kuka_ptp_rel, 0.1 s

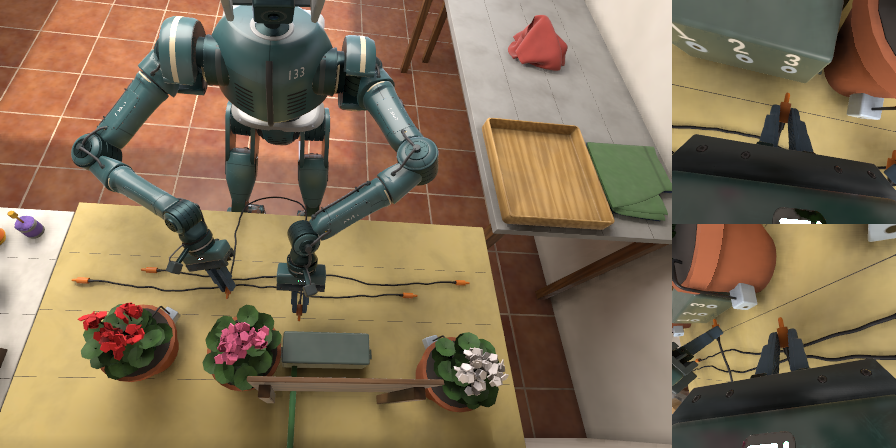R joints 58 39 -65 104 -127 60 -110, 546 -84 51, 50 42 -76, -2 -87 -49, 13. L joints 98 24 -113 88 67 -60 74, 596 98 55, 50 1 -87, -1 -100 -1, 13. Torso joints 326. Base. Camera 833 79 966, -46 11 -88, 0 99 12

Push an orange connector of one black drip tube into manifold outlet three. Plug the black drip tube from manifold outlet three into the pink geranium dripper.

R: PTP_REL {A1 0.00, A2 0.03, A3 0.01, A4 0.08, A5 -0.02, A6 0.01, A7 0.04}
R: GRIP(0.3)
L: PTP_REL {A1 -0.31, A2 -0.23, A3 0.24, A4 -1.48, A5 0.47, A6 0.33, A7 -1.29}
L: GRIP(0.3)
